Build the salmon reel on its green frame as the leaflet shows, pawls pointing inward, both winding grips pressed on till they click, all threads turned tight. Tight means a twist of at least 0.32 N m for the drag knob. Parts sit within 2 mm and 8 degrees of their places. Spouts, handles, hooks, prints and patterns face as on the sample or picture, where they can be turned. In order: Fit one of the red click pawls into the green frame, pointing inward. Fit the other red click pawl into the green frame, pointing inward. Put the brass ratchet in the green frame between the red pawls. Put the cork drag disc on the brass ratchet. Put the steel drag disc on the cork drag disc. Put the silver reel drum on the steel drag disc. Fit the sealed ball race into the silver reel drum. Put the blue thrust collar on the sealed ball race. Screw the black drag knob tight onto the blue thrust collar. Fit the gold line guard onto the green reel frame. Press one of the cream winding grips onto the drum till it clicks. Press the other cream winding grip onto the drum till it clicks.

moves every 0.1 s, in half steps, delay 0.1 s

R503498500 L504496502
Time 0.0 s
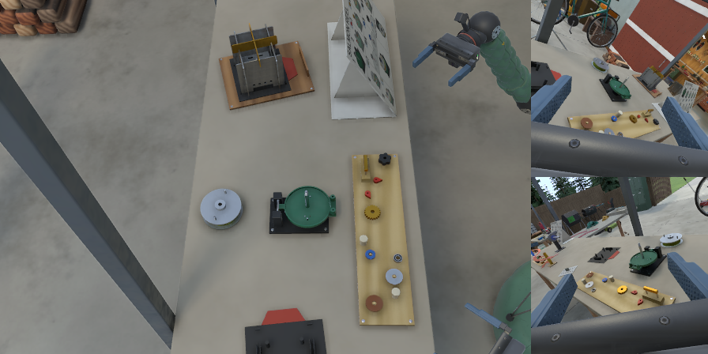C557 R579799519426507434434512575110e688898575 L562798344425507566560463571110e668900293

R504494502 L503494500
R504488502e497492497 L503488500e497490500
R503480500e497482497 L504478502e498480501
R503470500e500472497 L504468502e500470500
R504462502e499466498 L503462500e500464500
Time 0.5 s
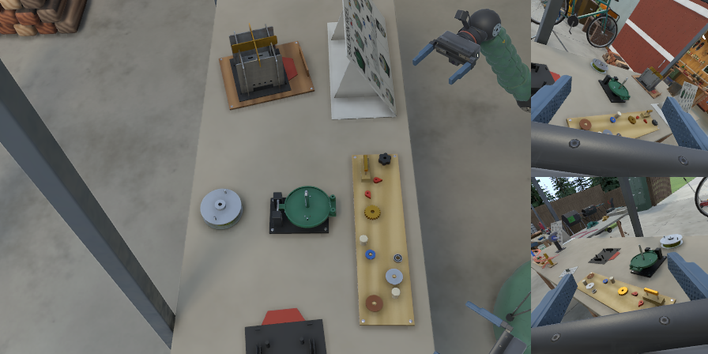C557 R579796519426507433434512575110e688896575 L562795344425507566560463571110e668898293

R504454502e496460498 L503454500e496458498
R503448500e493454501 L504448502e490452495
R501446502e491452502 L504446502e492450494
R503452503e494456500 L503452500e495454497
R504454502e497458497 L503454500e496456498
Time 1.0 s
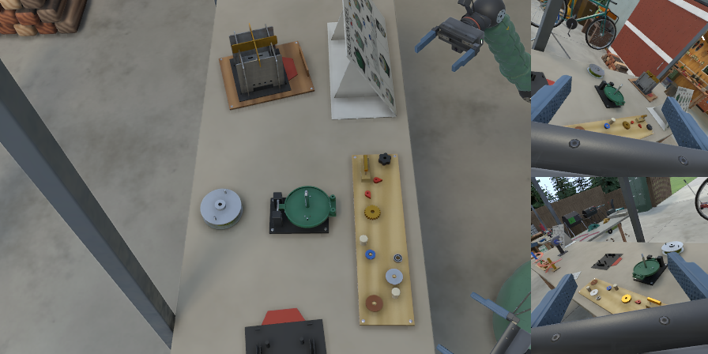C557 R579783519426507433434512575110e687884576 L562783344425507566560463571110e667886292

R504458502e499462496 L504456502e497458500
R504456502e497460497 L504454502e496456498
R503460500e499462498 L503458500e497460500
R503460500e499462498 L503460500e498460501
R504456502e497460497 L503456503e497458500
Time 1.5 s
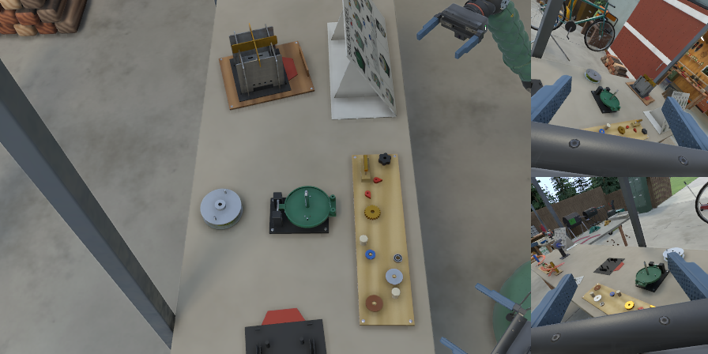C557 R579772519426507433434512575110e687873576 L562771344425507566560463571110e667875292

R504458502e499460496 L504456502e497458500
R504458502e497460497 L504456502e499458498
R504456502e497460497 L503456500e499458498
R503456500e496460498 L503456500e497458500
R503458500e497460497 L504458502e497460500
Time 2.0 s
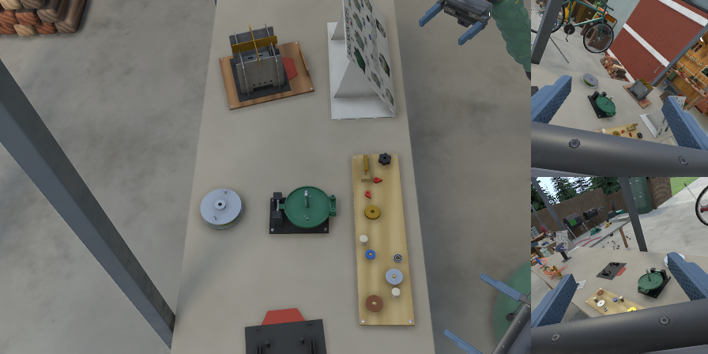C557 R579761519426507433434512575110e687861576 L562760344425507566560463571110e667863292

R503456503e497458497 L504454502e497456500
R504456502e499458498 L504454502e497456500
R504454502e496458498 L504452502e496456498
R504456502e496458498 L504454502e496456498
R504458502e497460497 L503458500e499458498
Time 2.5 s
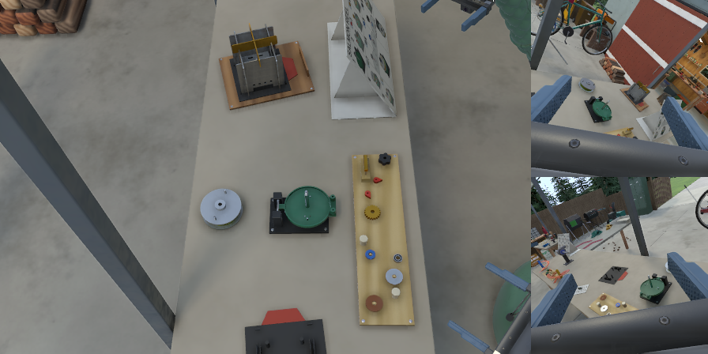C557 R579749519426507433434512575110e687850576 L562748344425507566560463571110e667852292

R503460500e497462497 L503460500e498460501
R503458500e497460497 L504456502e497458500
R504456502e497460497 L504454502e497456500
R504456502e497458497 L504456502e497456500
R504462502e500464497 L504462502e500462503
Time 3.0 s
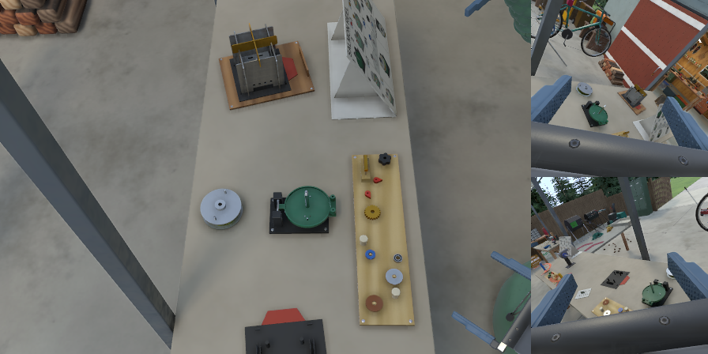C557 R579738519426507434434512575110e687839576 L562737344425507566560463571110e667841292

R504470502e503468495 L504468502e504468505
R504480502e500480494 L504478502e503478503
R504488502e496490495 L504488502e497488500
hold
hold
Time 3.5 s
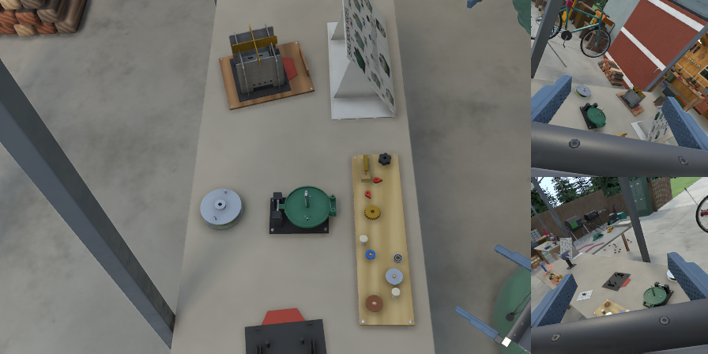C557 R579733519426507433434512575110e689832575 L562732344425507566560463571110e669834293

hold
hold
hold
hold
L501496504
L501496510500502500500
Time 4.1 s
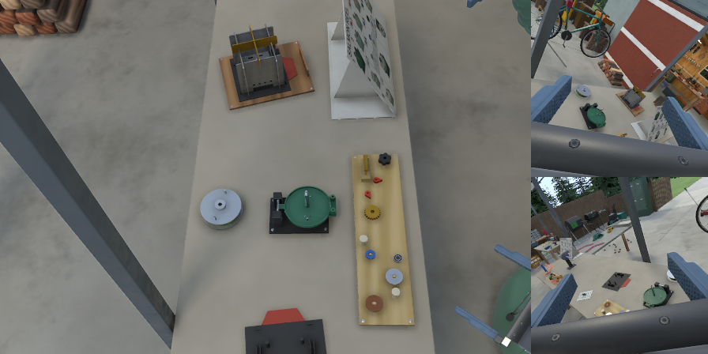C557 R579733519426507433434512575110e689832575 L562732344425507566560463571110e668834293

L499496517501506502500
L495498522501508502500
L493500526501508502500
L494498534500510503500
R504496502 L494498539500512503500
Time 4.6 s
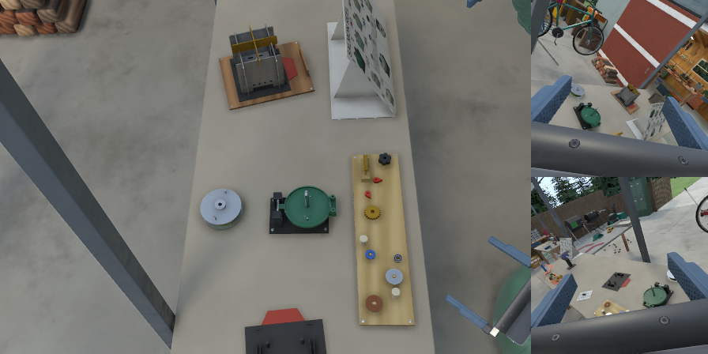C557 R579733519426507434434512575110e689832575 L560732350430506571564463567110e666834293

L490500545503514503500e477492498
L490502550503516503500e476492499
L490502556503518503500e470492502
L489502559503518503500e469490503
L490502566504520502500e466490503
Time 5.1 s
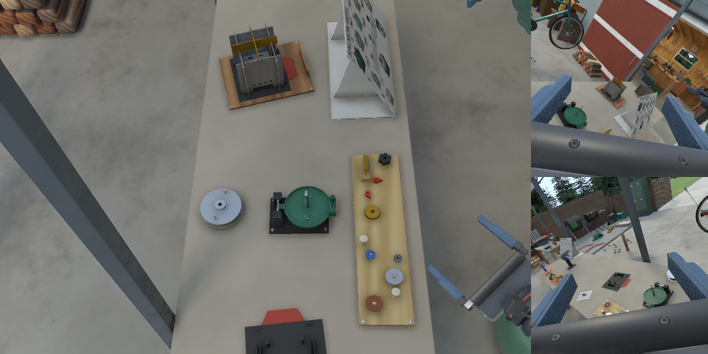C557 R579732519426507434434512575110e688832575 L556734363441503581574463556110e660833294

L491504570504522502500e464490504
L491504573504522502500e463490505
L491506576504522502500e461488504
L493508579507522502500e460488505
L495510580506522500500e460488505
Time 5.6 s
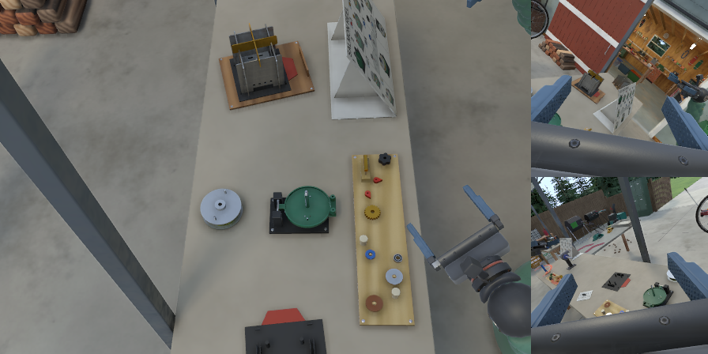C557 R579733519426507434434512575110e689831575 L552736383459498591585463538110e652830295

L496512582506522500500e457486508
L498514585507522499500e457486508
L499518589507522499500e455484506
L499522589506520498500e454482507
L501524588507520496500e455482509
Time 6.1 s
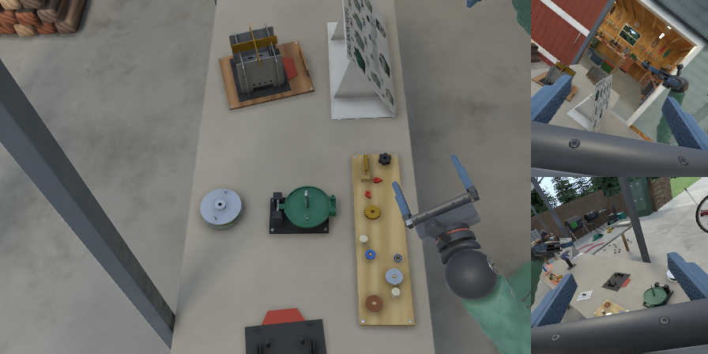C557 R579732519426507434434512575110e689832575 L550741407478492597590460517110e641826296

L501524588509520495500e454482510
L501524585512518493500e453482513
L501520588515516490500e452484517
L498514588518512487500e448486523
L494506586523508483500e449488527
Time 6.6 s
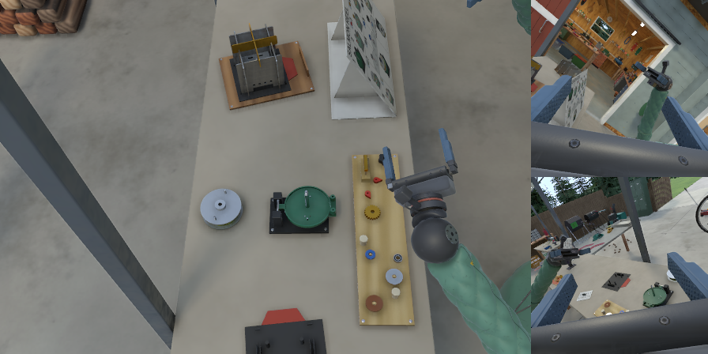C557 R579732519426507434434512575110e689832575 L550748431494482598588453497110e630822298

L487504587525506477500e446488532
L480508585524502472500e447490537
L474518584520498470500e447490539
L471530587514496467500e447488539
L467544588509492464500e446484538
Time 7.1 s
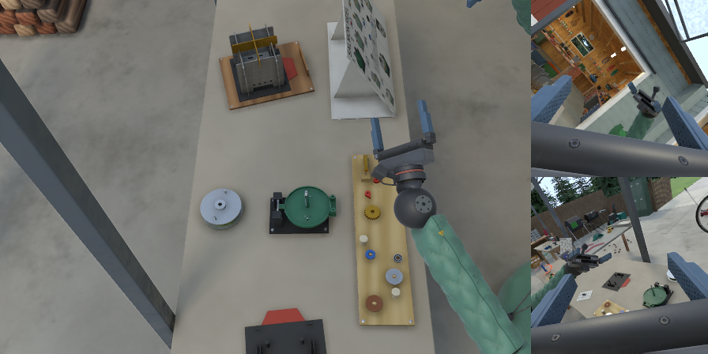C557 R579732519426507434434512575110e688832575 L544753455490464593574435483110e617818306

L467562588500490463500e447482537
L468582590493488461500e447478537
L471598587486486462500e447474537
L477614582478486461500e446472535
L483622577473488462500e444468539
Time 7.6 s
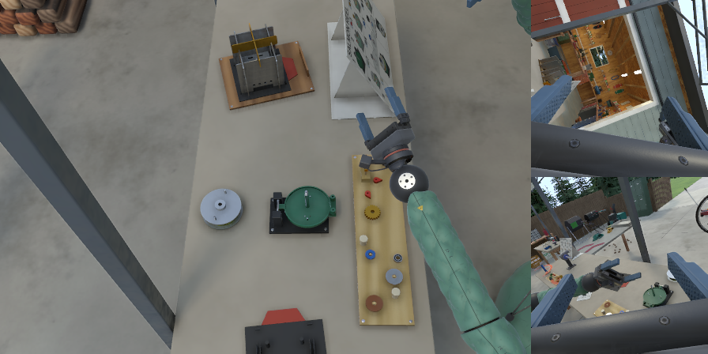C557 R579732519426507434434512575110e688831575 L534775478469475592548413493110e605813314

L487616568469488466500e444464539
L488606560467488470500e442460543
L493592550467492473500e442458543
L495578544465494477500e444458545
L499568540465496480500e446456548
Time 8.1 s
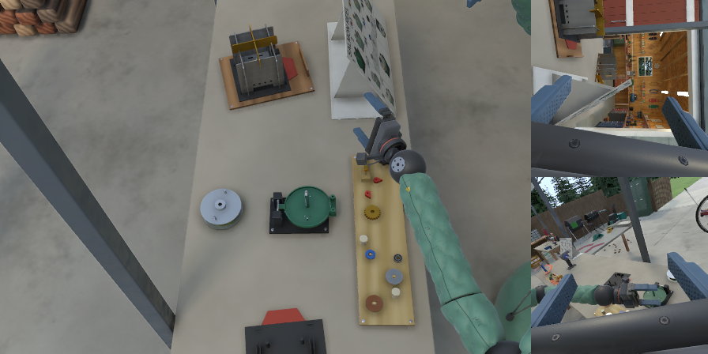C557 R579733519426507434434512575110e688832575 L530805495458512590521405523110e592805324

L503562534466496481500e448454547
L505558527465498483500e448450547
L507554520464500486500e451450547
L510548515464502486500e455452549
L515546508464504486500e458452546
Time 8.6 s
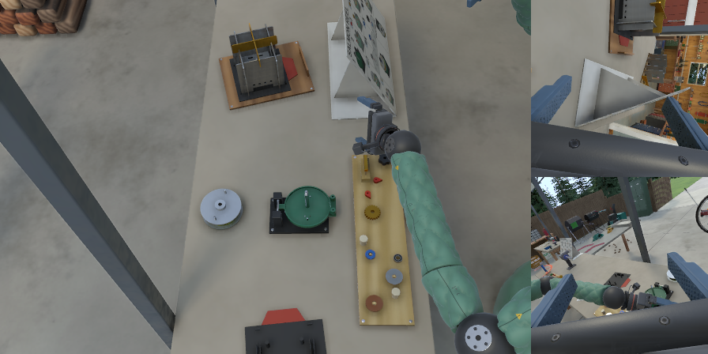C557 R579732519426507434434512575110e688832575 L531823503461547579505416553110e580794335

L515542503464504486500e462454545
L516538497463504487500e463452547
L516534491464506488500e466452544
L517532486464506488500e468450543
L519526482467506489500e471452540
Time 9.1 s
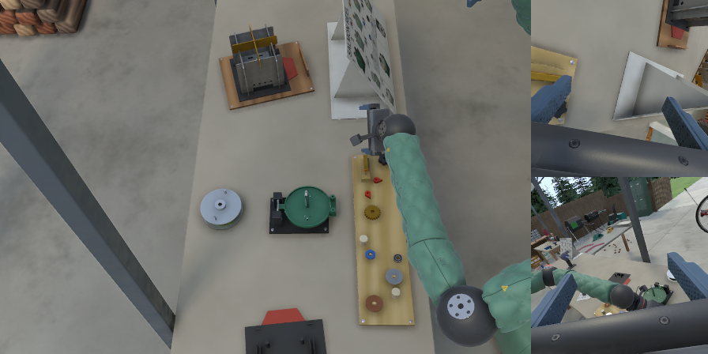C557 R579733519426507434434512575110e688831575 L534834503471575560499438578110e570781345

L518522477468508487500e474454538
L515518474468508487500e477458538
L514512473470506489500e480460538
L515508471471506490500e481460537
L515504471474508491500e485466531
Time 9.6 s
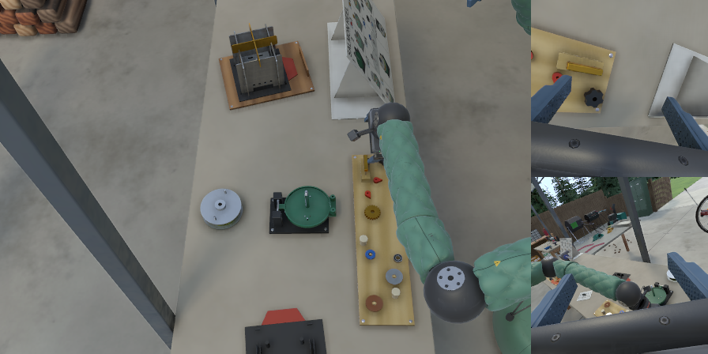C557 R579732519426507433434512575110e688831576 L538840496483592536499463593110e564768352

L512502471475506489500e486468530
L510500471477506491500e488470529
L510496471478506492500e489472527
L509494474481504493500e491476526
L509494477482504491500e491474526
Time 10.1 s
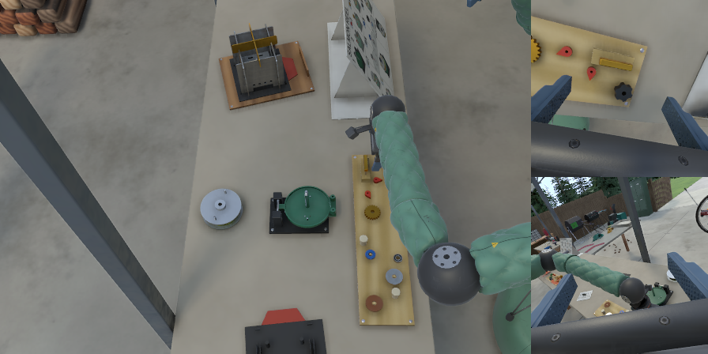C557 R579732519426507433434512575110e688832576 L540841489492598516503484599110e561758357

L508494478485504492500e492480525
L506492479486504493500e494484521
L506492482489504496500e495488519
L504492486492502496500e495490519
L504492486492502496500
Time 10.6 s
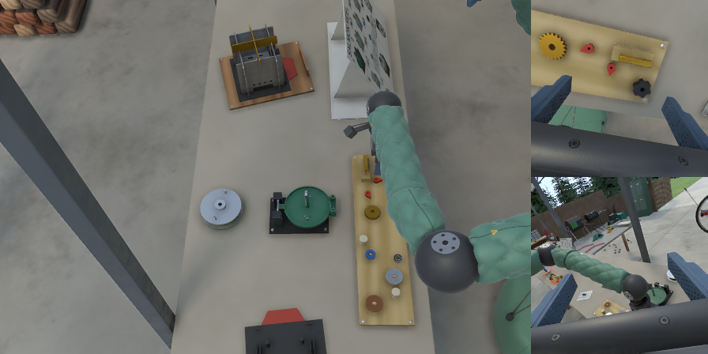C557 R579732519426507433434512575110e688831576 L542840483498600504506496600110e559751360

L504494489
L503496495496500498500
hold
L502496499
hold
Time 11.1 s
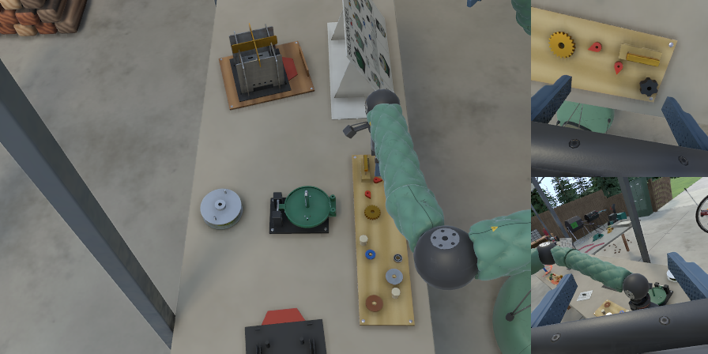C557 R579733519426507433434512575110e688832576 L542839482500600500506500600110e559749361

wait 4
L503496497
hold
hold
hold
L502510499500500500460
L502528499500500500460
L503552497500500500460e501532520
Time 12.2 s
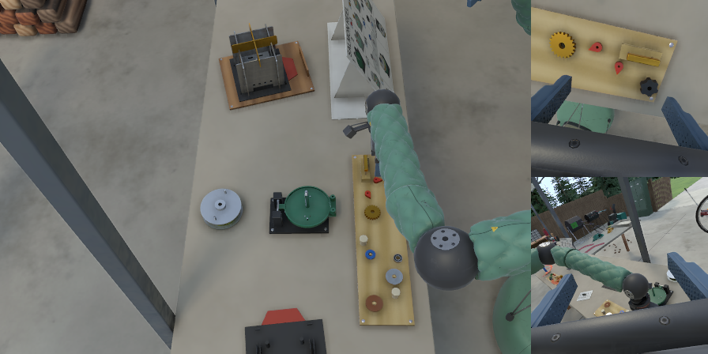C557 R579732519426507433434512575110e688832576 L542840482500600500506500600110e559750361

L504568499500500500460e502538524
L503576500501500502462e503544526
L502570499
L503550497
L503532497500500500500
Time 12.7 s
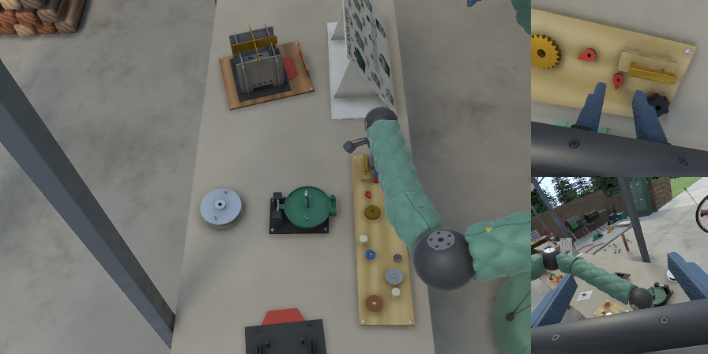C557 R579733519426507433434512575110e689831575 L542858482500600500506500600033e560758364

L502514499
hold
hold
L502508499
L500522497
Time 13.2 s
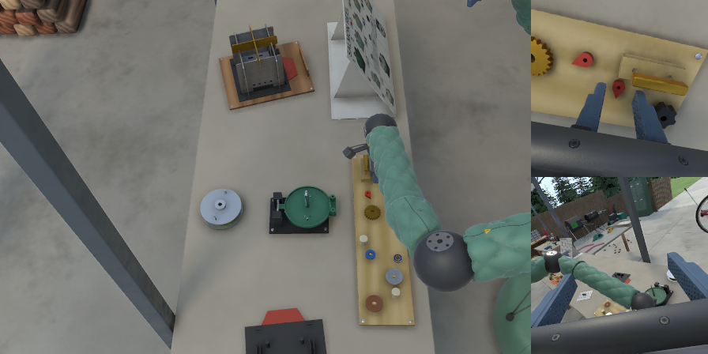C557 R579732519426507433434512575110e689831575 L542863482500600500506500600033e560761365

L500526497
L502520499
L502512499
L502504499500500500480
hold
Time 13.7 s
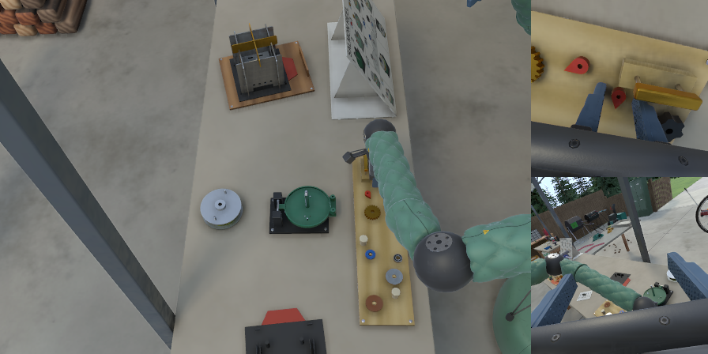C557 R579733519426507433434512575110e689831575 L542869481500600500506500600033e561765366

hold
hold
L502494499
L502482499
L500468497501500502496e495484507
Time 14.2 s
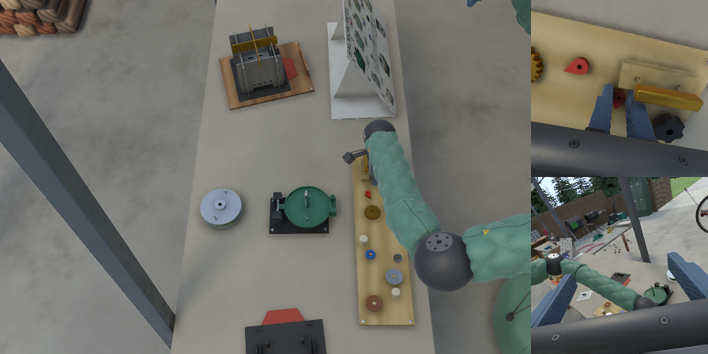C557 R579732519426507433434512575110e689831575 L542869482500600500506500600016e561765366

L499448496e494476500
L494430492e495472497
L484416484
L471410478499498498500
L461424470499488498500
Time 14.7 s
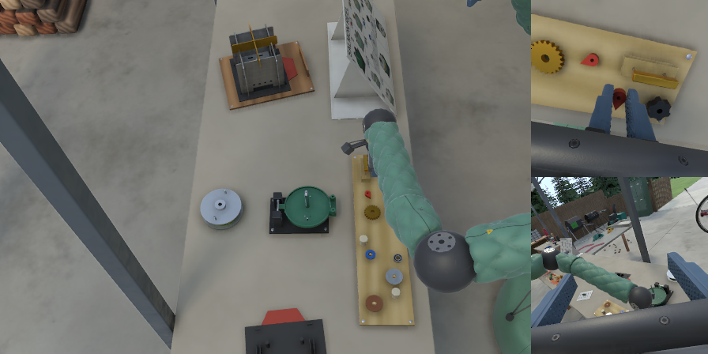C557 R579732519426507433434512575110e688831576 L540854480499600500506500600016e560756362

L460440468500476500500
L460456468500460500500e501484483
L465470474500448500500e501490492
L464478473500444500500e500498497
L460478468500444500500
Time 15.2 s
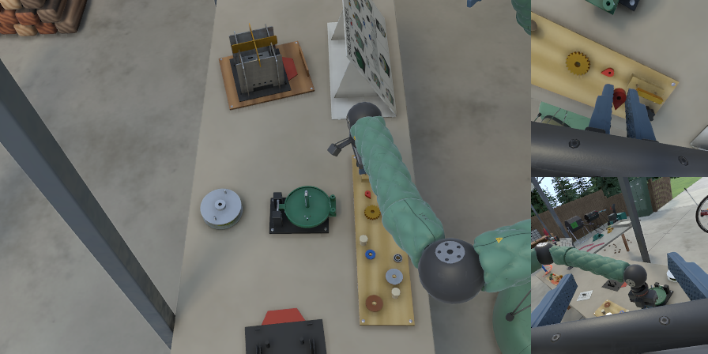C557 R579732519426507433434512575110e688832576 L529839472500600500478500598016e560749354

L453480463500444500500
L447482459498444501500
L441484455498442501500
L441486455500442500500e502502496
L445490457500444500500e500498500
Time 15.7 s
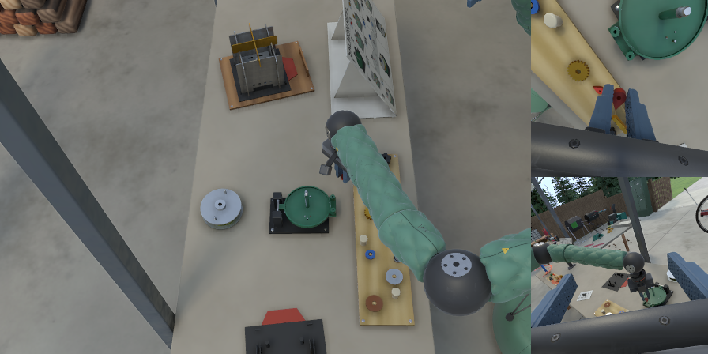C557 R579732519426507433434512575110e689831575 L515835462500600500430500572016e562748348

L448492460500444500500
L452494465498444501500
L457496468498446501500
L459502469501448502500
L457512468501454502500e497516515
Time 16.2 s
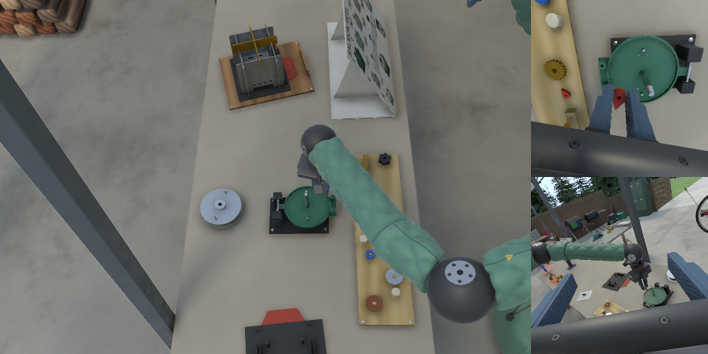C557 R579732519426507434434512575110e688832576 L500834452500600500403500526016e562748345

L461538470500474500500e497524524
L467564476e496534532
L481572487
L496562495
L504548499
